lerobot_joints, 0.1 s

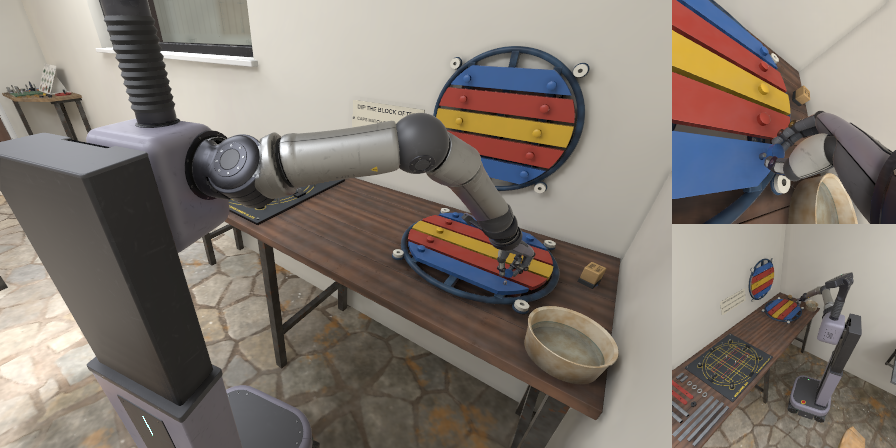R joints 135 66 -14 69 96 15 -122, 411 -634 80, 0 0 -100, 62 -79 0, 15, tips 13 24 105, 20 51 105, 5 52 105, -8 36 49. Torso joints 833. Base. Camera -340 -513 594, 78 36 -51, 41 -91 0
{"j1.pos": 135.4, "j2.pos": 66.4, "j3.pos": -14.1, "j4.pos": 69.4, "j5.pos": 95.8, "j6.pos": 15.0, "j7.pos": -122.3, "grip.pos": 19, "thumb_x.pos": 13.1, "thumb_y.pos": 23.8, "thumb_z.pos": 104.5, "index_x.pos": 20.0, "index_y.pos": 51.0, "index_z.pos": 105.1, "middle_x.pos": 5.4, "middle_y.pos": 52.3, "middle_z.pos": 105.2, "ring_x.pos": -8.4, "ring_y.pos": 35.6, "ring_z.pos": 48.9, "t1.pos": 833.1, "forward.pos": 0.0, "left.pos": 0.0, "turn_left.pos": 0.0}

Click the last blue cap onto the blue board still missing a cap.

{"j1.pos": 133.7, "j2.pos": 66.6, "j3.pos": -12.9, "j4.pos": 68.7, "j5.pos": 95.8, "j6.pos": 14.7, "j7.pos": -122.2, "grip.pos": 0, "thumb_x.pos": 13.3, "thumb_y.pos": 30.2, "thumb_z.pos": 102.5, "index_x.pos": 19.0, "index_y.pos": 48.1, "index_z.pos": 105.1, "middle_x.pos": 5.4, "middle_y.pos": 48.6, "middle_z.pos": 103.5, "ring_x.pos": -8.4, "ring_y.pos": 35.6, "ring_z.pos": 49.3, "t1.pos": 833.0, "forward.pos": 0.1, "left.pos": 0.1, "turn_left.pos": 0.0}
